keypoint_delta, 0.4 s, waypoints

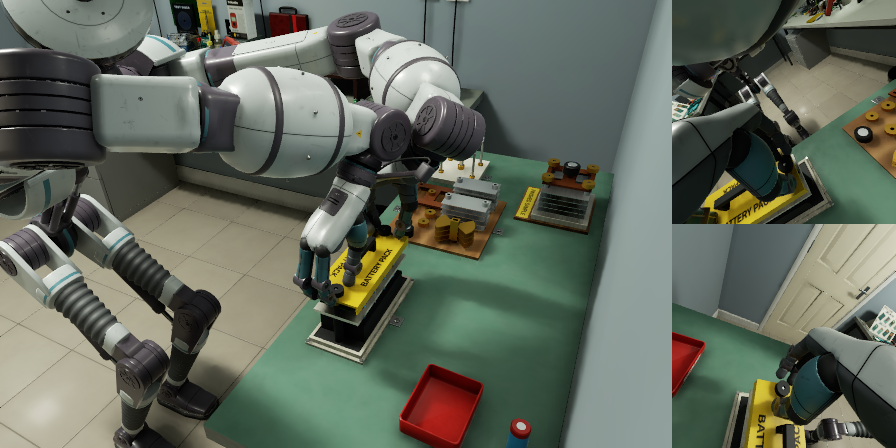R -25 539 651, 0 100 0, -73 0 -68, 31, tips 21 32 153, 34 84 155, 9 84 155. L 66 539 818, 0 100 0, 85 0 -52, 32, tips 21 -31 153, 33 -84 155, 9 -84 154. Base. Camera 674, -3 54 84, 100 5 0

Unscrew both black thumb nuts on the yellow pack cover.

R500500500497499497504499503t500503500i500496500m500496500 L501499500495500502504500497t500496500i500504500m500502500 B500500500
